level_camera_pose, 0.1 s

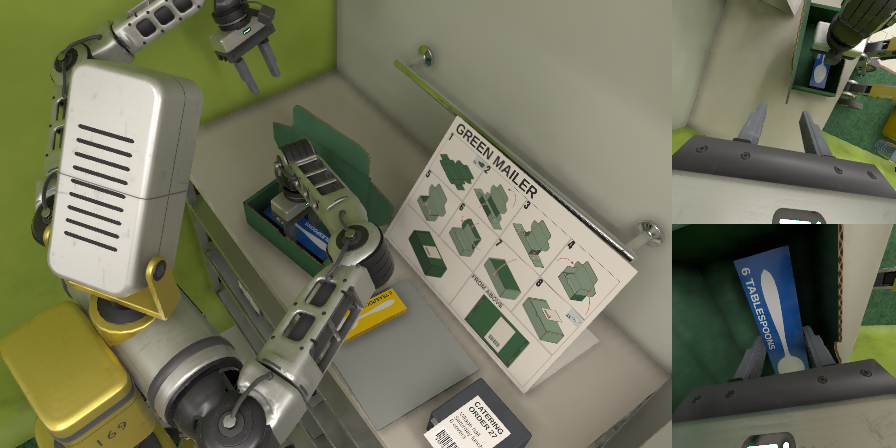R -71 1003 790, 0 100 0, -70 0 -72, 51. L -141 757 969, 34 93 -14, -69 14 -71, 46. Base. Camera 1036, 0 78 63, 100 0 0
R482751448500600500430500428051 L465689492534593486431514429046 B500500500

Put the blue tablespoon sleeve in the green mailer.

R482751448500600500431500428064
